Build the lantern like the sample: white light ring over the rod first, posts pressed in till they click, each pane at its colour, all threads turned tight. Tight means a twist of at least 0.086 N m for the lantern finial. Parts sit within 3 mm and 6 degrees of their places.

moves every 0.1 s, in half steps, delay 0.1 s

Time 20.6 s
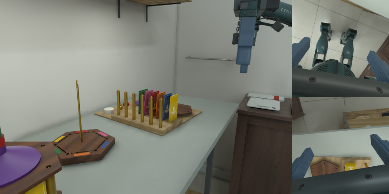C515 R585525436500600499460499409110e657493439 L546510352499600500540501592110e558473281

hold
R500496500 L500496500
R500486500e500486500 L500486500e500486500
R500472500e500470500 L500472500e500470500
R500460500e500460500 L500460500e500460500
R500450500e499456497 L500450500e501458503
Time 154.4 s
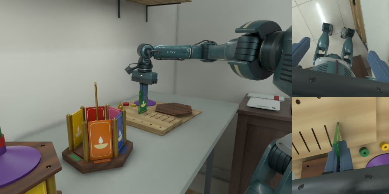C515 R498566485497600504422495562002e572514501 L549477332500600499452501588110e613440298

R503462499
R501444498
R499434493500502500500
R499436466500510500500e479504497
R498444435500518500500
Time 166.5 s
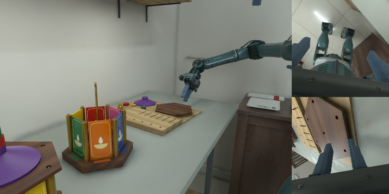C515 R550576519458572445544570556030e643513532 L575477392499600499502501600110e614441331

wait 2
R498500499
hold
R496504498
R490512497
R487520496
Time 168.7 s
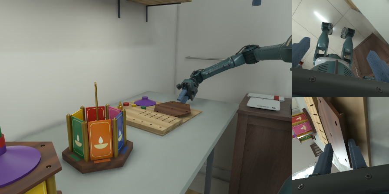C515 R544578513446545429529589535030e637518530 L575477392499600499502501600110e614441331

R500486500480502515500
R500486500485500513500e490502497
R500490500491500509500e489500499
Re500502500
hold
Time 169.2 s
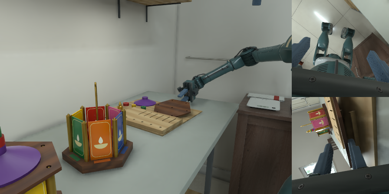C515 R543574513441526424516597520030e635520530 L575476392499600499502501600110e614441331

hold
R500500500500500500470
hold
hold
hold
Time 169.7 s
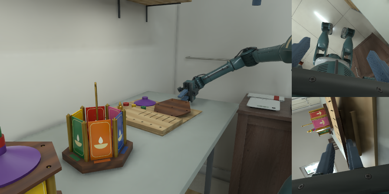C515 R544574513440525424516597520023e636521530 L575477392499600499502501600110e614441331

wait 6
R499500497
hold
hold
R497482496
R496462494
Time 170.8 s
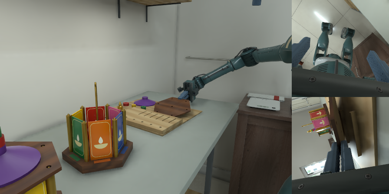C515 R544574513440526424516597520005e636521530 L575477392499600499502501600110e614441331

R491448487497500501500
R483446472
R468452451496500503500
R454454434496502505500
R449452422493502505500
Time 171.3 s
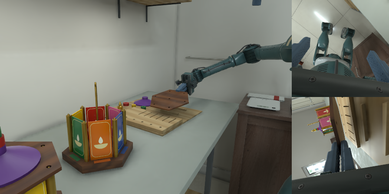C515 R538562504440524423516597518005e638517531 L575477392499600499502501600110e614441331

R448452420496502505500
R446454419496502505500
R446452419496502505500
R446452419496502505500e455498487
R446452419495502506500e454496485
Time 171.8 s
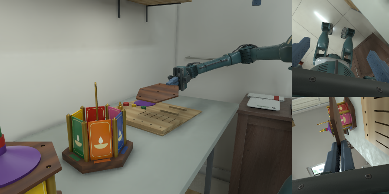C515 R525550484438519424513598514005e631518529 L575477392499600499502501600110e614441331

R448454420493502505500
R448454420494502504500
R446452419496502505500
R446452419496502505500
R447454421496502505500
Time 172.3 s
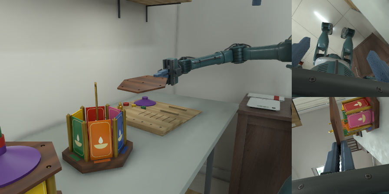C515 R509537462436513424509599510005e616517523 L575477392499600499502501600110e614441331

R447454421496502505500
R447454421496502505500
R445454420496502505500
R446454419496504505500
R446454419496504505500
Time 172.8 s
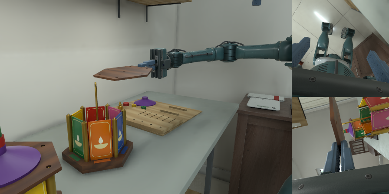C515 R493524437434507425505600505005e599515511 L575477392499600499502501600110e614441331

R446456419496502505500
R445466420496502505500
R451504430496502505500
R462538444496502505500
R477554469496502503500
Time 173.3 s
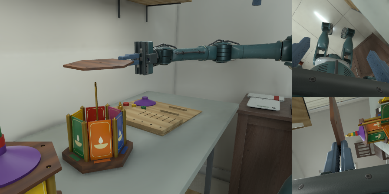C515 R479519416433502426502600501005e584513492 L575477392499600499502501600110e614441331

R492546489
R498524499
R500506500
hold
R502500501
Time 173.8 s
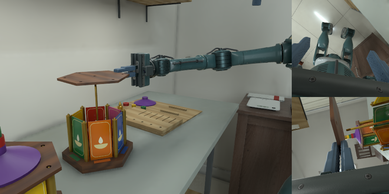C515 R477526413432501427501600500005e582522486 L575477392499600499502501600110e614441331

hold
hold
R500502500496498503500
R499504502
R499506502496500503500
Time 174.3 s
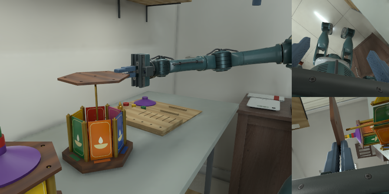C515 R477527414433500426501600500005e582523486 L575477392499600499502501600110e614441331

R499508502
R499510502
R500510500
R501512498
R501514498
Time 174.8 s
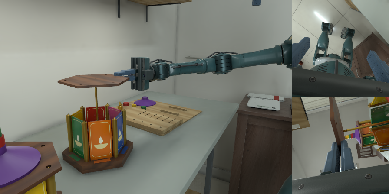C515 R477530414432498426500600498005e583526485 L575477392499600499502501600110e614441331

R500508500
hold
hold
hold
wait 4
R500516500
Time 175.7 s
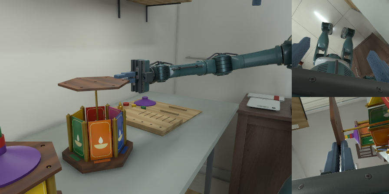C515 R477531414432498426500600498005e583527485 L575477392499600499502501600110e614441331

R500538500
R500554500
R500560500
R500560500
R500554500e501522483
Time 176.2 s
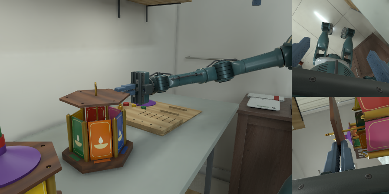C515 R477544414432498426500600498005e584534482 L575477392499600499502501600110e614441331

R500540500e500512487
R501524498e500508491
R500516500e500510491
R500516500e500510491
Re500506496
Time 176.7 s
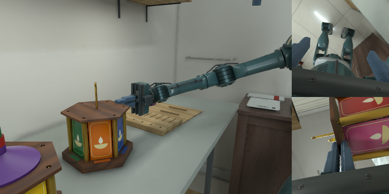C515 R477552414432498426500600498005e584538478 L575476392499600499502501600110e614441331

R501500498500498500500
R500498500
hold
R500500500500500500513
hold
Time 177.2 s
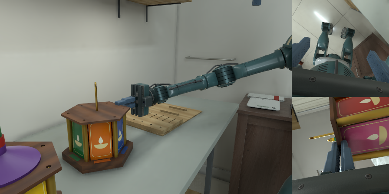C515 R477553414433499426500600498005e584538478 L575477392499600499502501600110e614441331

hold
R500500500
R504500502
R515502516
R529502532
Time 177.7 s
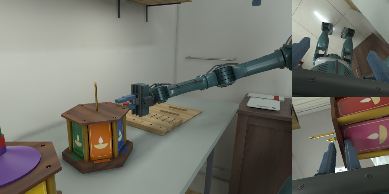C515 R478553415433499426500600498018e584538478 L575477392499600499502501600110e614441331

R544504548504500500500
R552508558510498498500
R559510571515496496500
R567510578520494494526
R569510582523494493500
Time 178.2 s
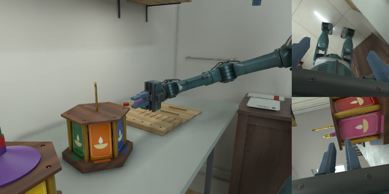C515 R491554430434507425502600507018e594537497 L575477392499600499502501600110e614441331

R569512582523494493500
R569512582522494495500
R569510582522494495500
R569510582523494493500
R568510581523494493500
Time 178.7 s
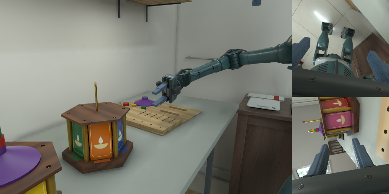C515 R508557450438524426505596527044e610524518 L575477392499600499502501600110e614441331

R568510581522494495500
R569510582522494495500
R569510584525494494500
R567510583525494494500
R566510580522494495500
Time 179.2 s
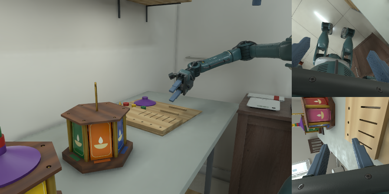C515 R527559473443544430509587548044e628514529 L575477392499600499502501600110e614441331

R568510581522494495500
R566508580522496495500
R560508573520496494500
R546506557515496496500
R530504539511496496500
